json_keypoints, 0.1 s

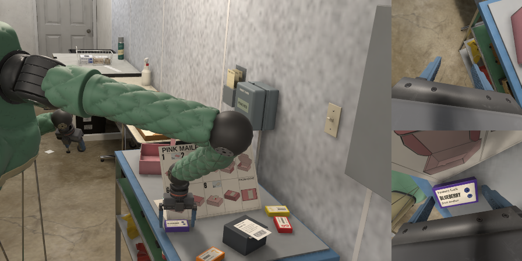R 461 -498 30, 0 0 -100, 56 -83 -1, 110. L 653 144 141, 55 15 -82, 23 -97 -2, 70. Base. Camera -810 -1112 893, 86 38 -33, 42 -90 6
{"right": {"points": [461.2, -498.1, 150.2, 424.5, -443.7, 30.6, 497.1, -551.4, 29.8]}, "left": {"points": [586.1, 126.4, 239.6, 663.2, 100.7, 140.5, 642.1, 188.0, 142.2]}, "base": [0.0, 0.0, 0.000]}

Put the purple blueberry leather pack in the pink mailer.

{"right": {"points": [460.3, -498.2, 145.1, 424.1, -443.9, 25.3, 496.4, -551.8, 24.9]}, "left": {"points": [585.8, 126.7, 239.6, 663.0, 100.8, 140.6, 641.9, 188.2, 142.2]}, "base": [0.1, 0.0, 0.000]}
